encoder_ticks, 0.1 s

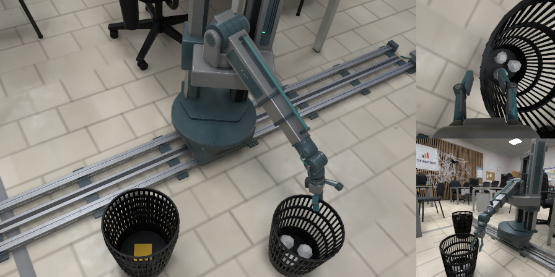R joints -43 63 82 82 2 -40 157, 522 444 281, 27 28 -92, 89 -44 13, 51. Torso joints 280. Base. Camera 1399 -143 1772, -62 6 -78, -2 100 9
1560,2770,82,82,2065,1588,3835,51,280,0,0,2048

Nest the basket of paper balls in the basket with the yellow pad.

1560,2763,84,84,2066,1594,3835,17,280,0,0,2048
